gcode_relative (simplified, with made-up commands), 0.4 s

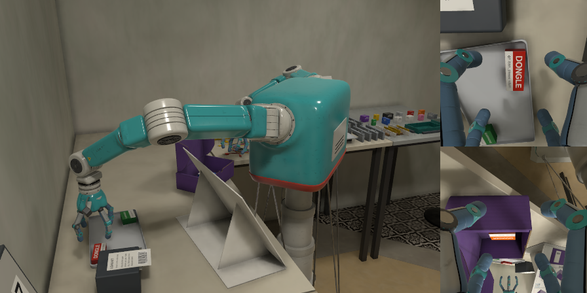R 378 -214 927, 1 53 -85, -69 61 38, 80, tips 0 -47 123, 46 0 123, 0 46 123, -47 0 123. L 428 582 931, 1 -1 -100, 11 99 0, 89, tips 0 51 123, 52 0 123, 0 -51 123, -51 0 123. Base. Camera -364 1275 1538, 45 -83 -34, -88 -47 -1

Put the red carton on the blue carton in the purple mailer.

T1 G91 G1 X0.0 Y0.0 Z0.0 A0.0 B0.0 C0.0 S79.5
T2 G91 G1 X6.5 Y-9.2 Z-20.0 A-0.1 B-0.1 C-21.3 S96.0
T2 M100 (thumb) 0.0 2.0 0.0
T2 M100 (index) 1.4 0.0 0.0
T2 M100 (middle) 0.0 -1.8 0.0
T2 M100 (ring) -2.0 0.0 0.0
